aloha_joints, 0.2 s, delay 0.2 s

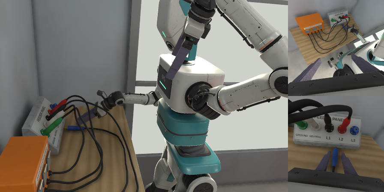R joints -7 35 -11 122 3 -58 -142, 516 -306 57, 82 -6 -58, -8 -100 -1, 45. L joints 29 128 31 105 -15 103 24, 197 240 551, 19 -39 -90, -37 -88 30, 128. Torso joints 382. Base. Camera 464 995 751, -21 -90 -38, -98 20 8
[0.512, 2.232, 0.536, 1.833, -0.256, 1.806, 0.425, 1.00, -0.121, 0.607, -0.198, 2.138, 0.050, -1.006, -2.486, 0.35, 0.382, 0.000, 0.000, 0.000]

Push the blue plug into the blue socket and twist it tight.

[0.512, 2.232, 0.535, 1.833, -0.256, 1.806, 0.425, 1.00, -0.112, 0.597, -0.216, 2.109, 0.031, -0.985, -2.486, 0.35, 0.382, 0.000, 0.000, 0.000]
